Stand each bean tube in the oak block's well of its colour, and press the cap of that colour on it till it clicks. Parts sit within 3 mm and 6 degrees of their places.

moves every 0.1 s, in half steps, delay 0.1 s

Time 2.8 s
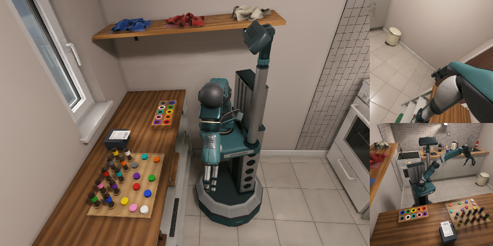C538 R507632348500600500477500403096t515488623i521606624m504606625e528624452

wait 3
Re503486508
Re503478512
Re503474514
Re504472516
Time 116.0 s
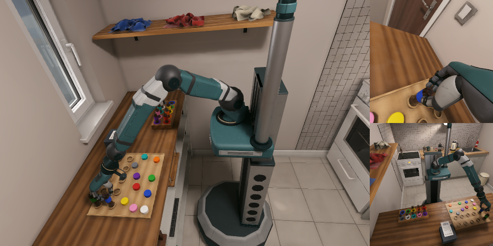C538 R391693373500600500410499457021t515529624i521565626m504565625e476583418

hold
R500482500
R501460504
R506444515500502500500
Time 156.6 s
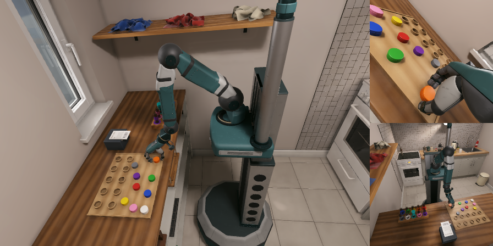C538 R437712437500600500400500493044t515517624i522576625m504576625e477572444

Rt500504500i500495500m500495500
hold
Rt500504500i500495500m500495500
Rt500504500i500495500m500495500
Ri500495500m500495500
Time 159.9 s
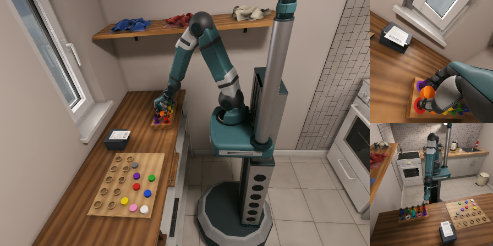C538 R446680506500600500417500556029t515523624i521567625m504567625e510553467

R514490600500520500500
R514506585502516499500
R512520562502512499500
R506526536
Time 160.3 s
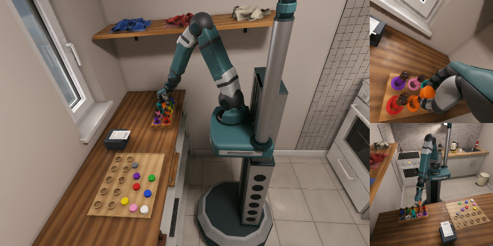C538 R449679525500600500426500567029t515523624i521567625m504567625e511555473

R504522516
hold
R503502501501502502500
hold
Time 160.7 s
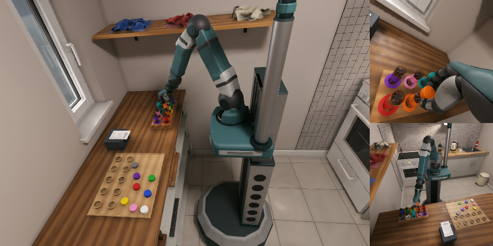C538 R449683529500600500427500569029t515523624i521567625m504567625e508557478

R500500500500500500500
R498504501497500499500
R497510499494502496500
R497512497492504497500
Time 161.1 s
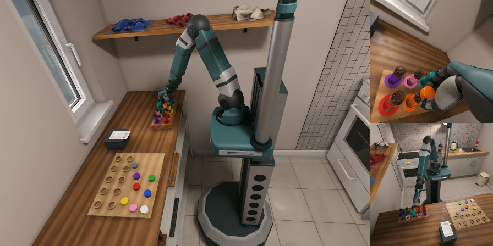C538 R449684529500600499428501569029t515523624i521567625m504567625e508557478

R497508499
R500506500
R500508500
R500512500
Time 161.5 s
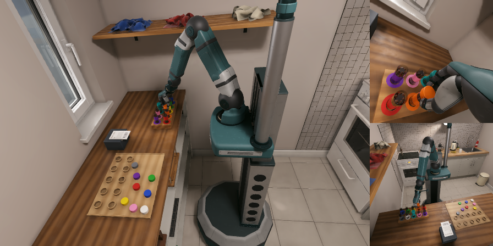C538 R449686528501600496429504570029t515523624i521567625m504567625e507559479

R500514500
R500512500
R500506500
hold
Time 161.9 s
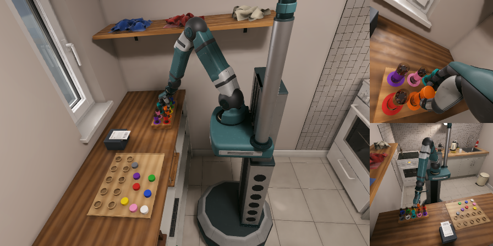C538 R449688528501600496429504570029t515523624i521567625m504567625e505560481

hold
R500486500
R500472500
R500470500
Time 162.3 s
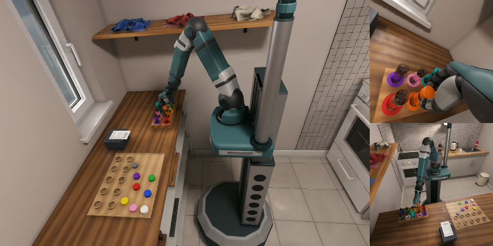C538 R449686528501600496429504570029t515523624i521567625m504567625e506559480

R500478500
hold
R500498500
hold
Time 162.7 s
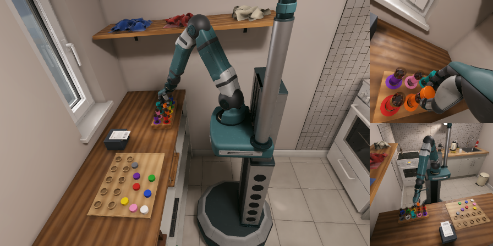C538 R449683528501600496429504570029t515523624i521567625m504567625e508557478

hold
hold
R500506500495502498500
R500514500491504495500
R499514503
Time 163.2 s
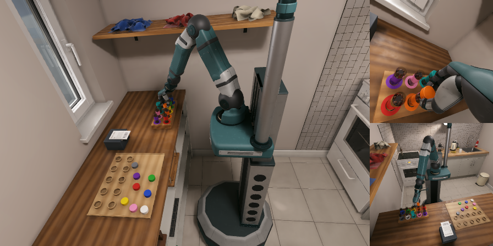C538 R449683528502600495430505571029t515523624i521567625m504567625e508557478

R499508503
R500506500
R500510500
R500514500
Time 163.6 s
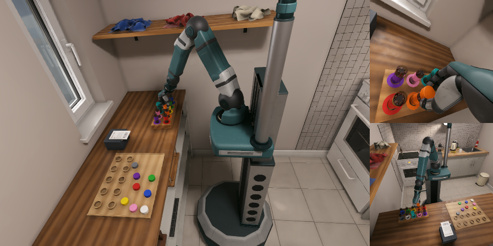C538 R449685528504600492430508571029t515523624i521567625m504567625e506559479

R500516500
R500510500
hold
hold
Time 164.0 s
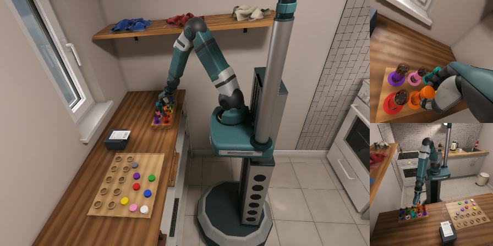C538 R449688528504600492430508571029t515523624i521567625m504567625e505560481

Rt499506499i500496499m500498499
Rt500502500i500499500m500499500
Rt500499500i500501500m500501500
Rt500497500i500503500m500503500
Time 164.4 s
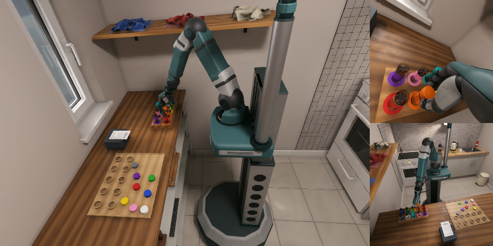C538 R449688528504600492430508571030t515522624i521568626m504568626e505560481

Rt500495500i500505500m500505500
hold
Rt500499500i500504500m500504500
hold
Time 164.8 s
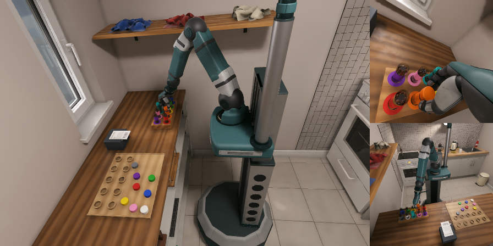C538 R449688528504600492430508571040t515518624i521573626m504573626e505560481

hold
R500492500
R502482499
R504480499509496505500
R504484499516492509500
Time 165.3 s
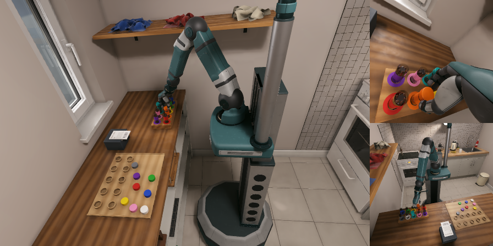C538 R449686528504600492430508571041t515519624i521574626m504574625e506559480

R504492499
R500498500504498500500
hold
R500500500500500500500t500507500i500493500m500494500
